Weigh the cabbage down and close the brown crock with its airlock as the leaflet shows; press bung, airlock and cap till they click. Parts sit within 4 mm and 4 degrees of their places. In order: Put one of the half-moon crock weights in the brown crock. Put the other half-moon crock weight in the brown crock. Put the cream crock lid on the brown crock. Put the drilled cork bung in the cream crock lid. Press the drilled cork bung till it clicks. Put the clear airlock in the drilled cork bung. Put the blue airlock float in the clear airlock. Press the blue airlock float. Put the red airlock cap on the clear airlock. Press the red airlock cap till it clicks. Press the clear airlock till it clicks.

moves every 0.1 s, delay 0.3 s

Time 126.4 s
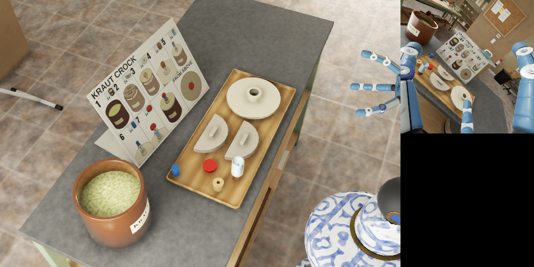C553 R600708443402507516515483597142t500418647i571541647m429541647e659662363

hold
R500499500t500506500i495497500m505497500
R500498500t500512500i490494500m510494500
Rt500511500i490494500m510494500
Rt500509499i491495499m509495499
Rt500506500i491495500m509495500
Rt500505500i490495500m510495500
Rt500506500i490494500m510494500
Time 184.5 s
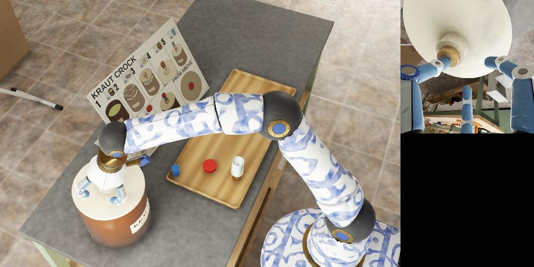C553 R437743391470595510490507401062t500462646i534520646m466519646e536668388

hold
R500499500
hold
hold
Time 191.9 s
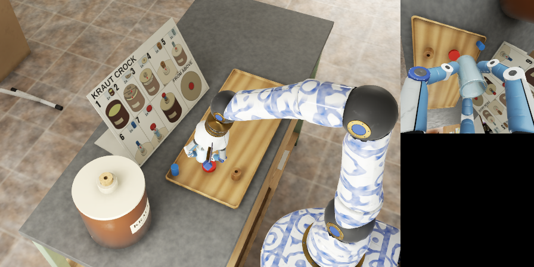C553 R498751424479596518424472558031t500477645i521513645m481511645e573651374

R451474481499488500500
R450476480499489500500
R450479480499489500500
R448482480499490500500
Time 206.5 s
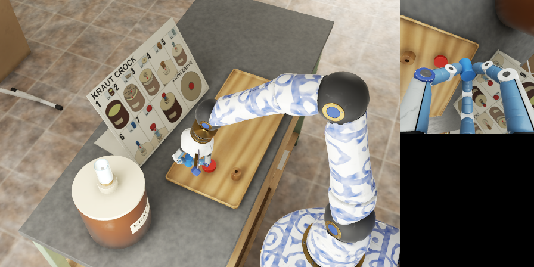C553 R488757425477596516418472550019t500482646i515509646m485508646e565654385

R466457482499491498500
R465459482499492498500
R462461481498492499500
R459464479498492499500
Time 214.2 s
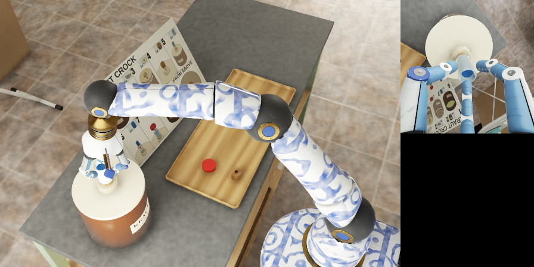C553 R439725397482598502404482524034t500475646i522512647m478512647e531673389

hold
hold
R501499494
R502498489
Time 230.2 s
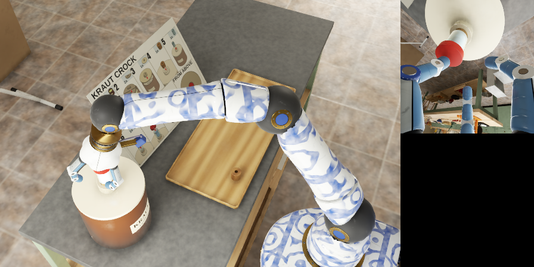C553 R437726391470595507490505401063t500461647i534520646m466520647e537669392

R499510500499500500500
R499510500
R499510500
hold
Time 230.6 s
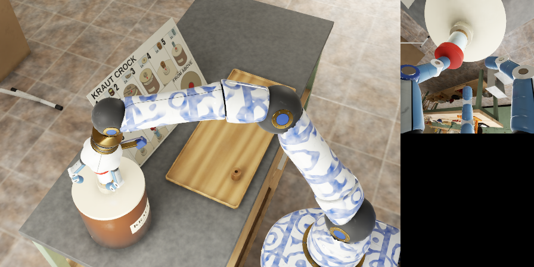C553 R437727391469595509490506401062t500461646i534520646m466520647e537669392

R499506499
R500501499t500499502
R500494499
R500488500
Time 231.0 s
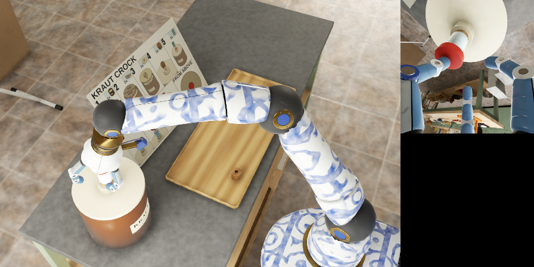C553 R437727391469595510490507401063t500461646i534520646m466520647e537669392

R500489500
Rt500500499
hold
hold
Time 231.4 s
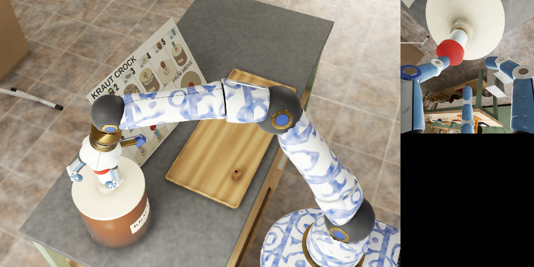C553 R437723391470595508490505401063t500460648i534520646m466520647e537669392

R501500505500498498500
R501500511500496497500
R501500518500494495500
R502501521501493493500
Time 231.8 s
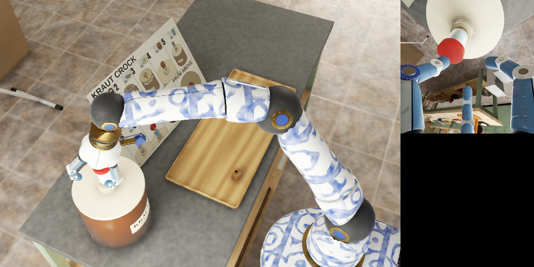C553 R437723392471595507491504401063t500460647i534520646m466520647e536670392

R501508518501494494500
R500515512501496496500
R501518506
R501519501
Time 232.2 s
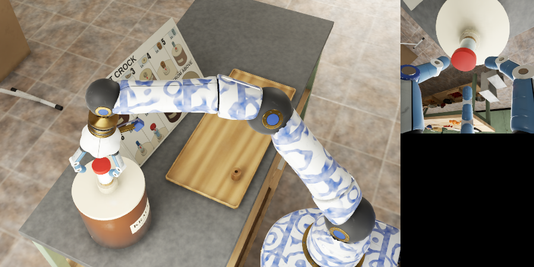C553 R438724399478597505500505400063t500460647i534520646m466520647e533673394

R500519500
R500519500t500503500i498499500m502498500
R500517501t500505500i496498500m504497500e501503507
R500513500
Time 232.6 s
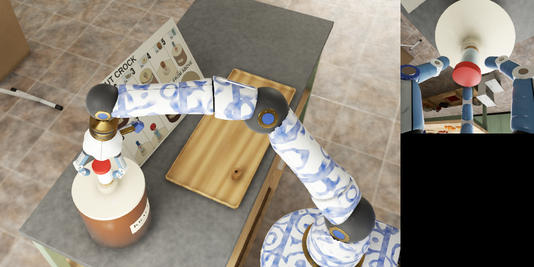C553 R438732401480598505502506400063t500460647i534520646m466520647e532675397

R500506500t500505500i496498500m504498500
R500502500t500505500i497498500m504498500
Rt500505500i497498500m504498500
Rt500505500i497498500m504498500
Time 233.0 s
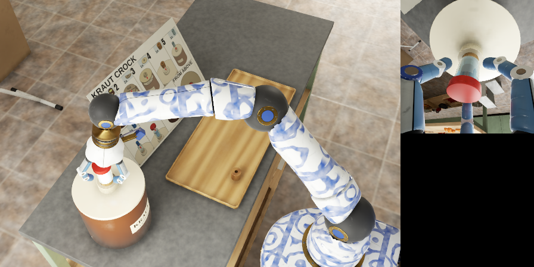C553 R438739401480598505502506400054t500465647i530518646m470517647e532676399

Rt500505500i497498500m504498500
Rt500505500i497498500m504498500
Rt500505500i497498500m504498500
Rt500505500i497498500m504497500
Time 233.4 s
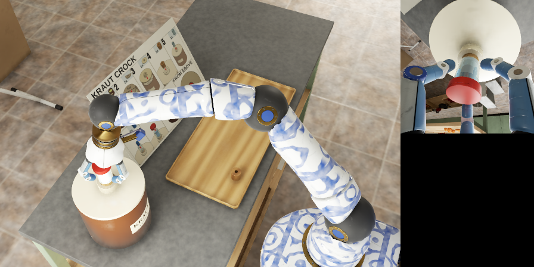C553 R438739401480598505502506400044t500472647i527516646m474515647e532676399

R500498500t500505500i497498500m504497500
R501496500t500499500i497498501m500500499
Ri497498500m500500499
Rt500499499i499499500
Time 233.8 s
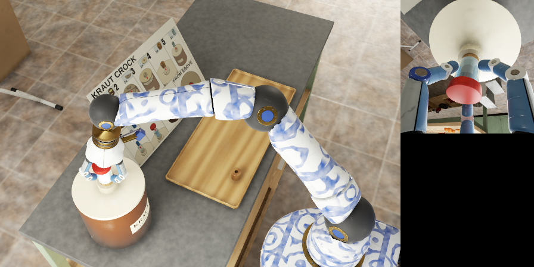C553 R438739401480598505502506400036t500476647i524514646m477514647e532676399

R500499500t500506498i496498498m507496498
Rt500509498i494497497m510494497
Rt500507499i495498498m507496498
Rt500500499i499500499m502498499
Rt500491500i507504500m494503500
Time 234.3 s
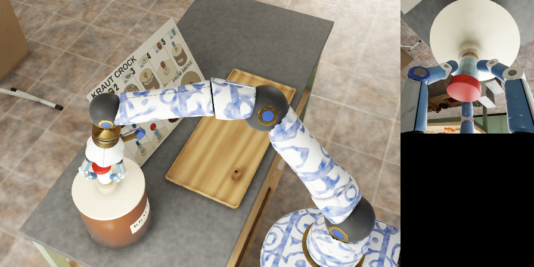C553 R438738401480598505502506400036t500475647i522513647m476514647e532676399

Rt500485500i511506500m489506500
Rt500485500i511506500m489506500
Rt500491500
hold
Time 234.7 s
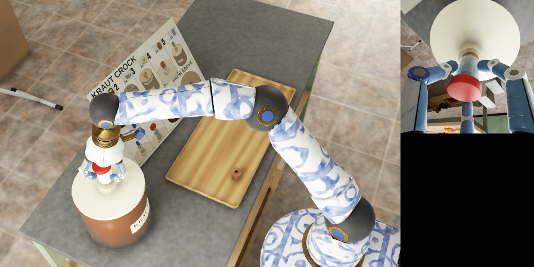C553 R438738401480598505502506400046t500469647i527516646m473515647e532676399

hold
R500499500
R500494500
R500487500
R501479500
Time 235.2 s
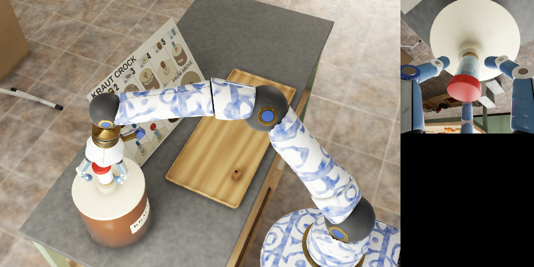C553 R438738401480598505502506400063t500460647i534520646m466520647e532676399

R501473500
R501470500
R502471499t500499500i501501501m499501500
R511476497500500501500
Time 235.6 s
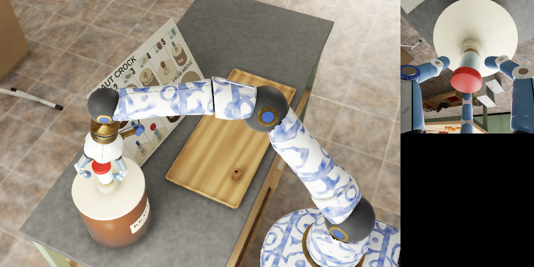C553 R438733401480598505502506400063t500460647i534520646m466520647e532676398

R522482494500500502500t500497500i502501500m498501500
R533487493500500502500t500497500i502501500m498501500
R539492491500500502500
R542495490501500503500t500496500i504502500m497502500
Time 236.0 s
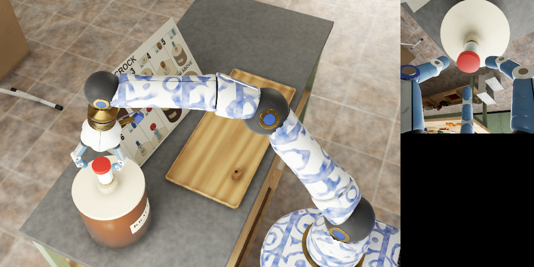C553 R441720400479598505502506400065t500460647i535520647m465520647e537671395

R544495490501500503500t500498500i502501500
R544495490500500502500t500496500i504503500m496503500
R542495490500499502500t500498500i502501500m498501500
R540496491501499502500t500495500i504503500m496502500
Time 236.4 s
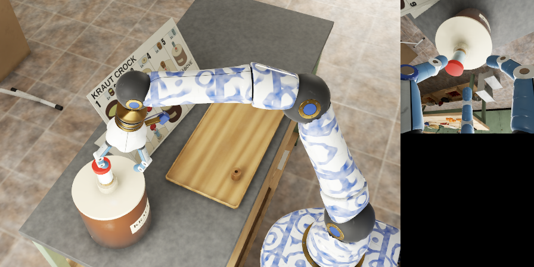C553 R457717396474596507501507400071t500456647i538522647m463522647e558657389

R538496491501500501500t500498500i502501500m498501500
R528497493500500501500t500496500i504502500m496502500
R517498496t500498500
R508499499i502501500m498501500
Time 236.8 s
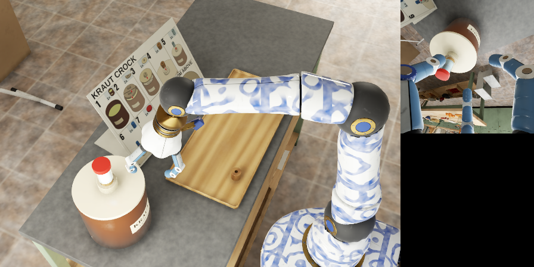C553 R475715392470595508501509400079t500452647i541524647m459524647e575651367

hold
hold
R500499500500500500500
hold
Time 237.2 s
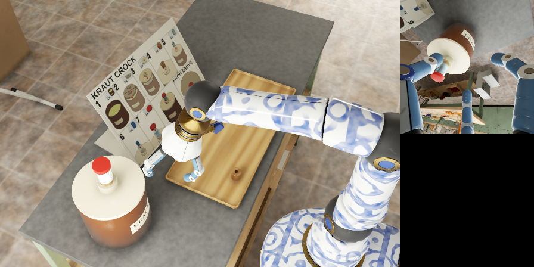C553 R482714390469595507501508400084t500450647i543525647m457525647e578651358

hold
hold
R500500501
hold
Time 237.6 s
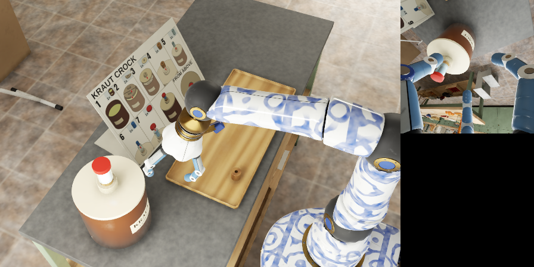C553 R482714390469595507501508400084t500450647i543525647m457525647e578651358

hold
hold
hold
hold
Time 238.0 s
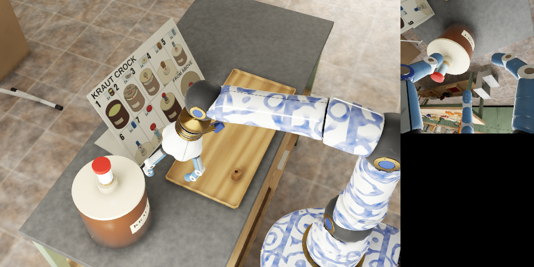C553 R482714390469595507501508400084t500450647i543525647m457525647e578651358

hold
hold
hold
hold
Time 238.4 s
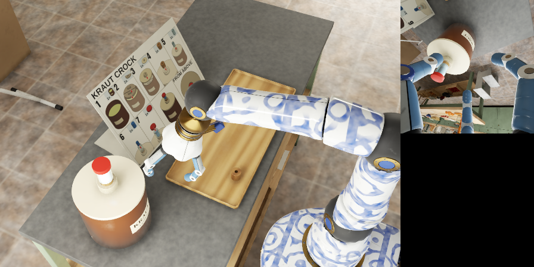C553 R482714390469595507501508400084t500450647i543525647m457525647e578651358

done
